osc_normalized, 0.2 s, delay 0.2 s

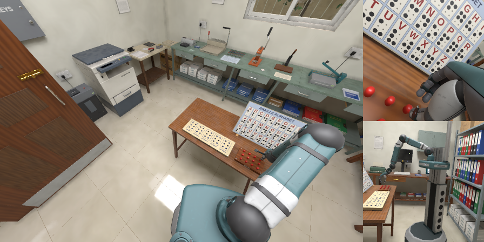R 502 -330 84, 0 0 -100, 78 -62 0, 22, tips 15 28 124, 21 66 126, 4 65 125. Base. Camera 15 189 962, 62 14 -78, 22 -98 0

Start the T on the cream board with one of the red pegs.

[-0.002, -0.015, -0.109, 0.000, 0.000, 0.000, 0.53, 0.000, 0.000, 0.000, 0.000, 0.000, 0.000, 0.000, 0.000, 0.000, 0.000, 0.000, 0.000]
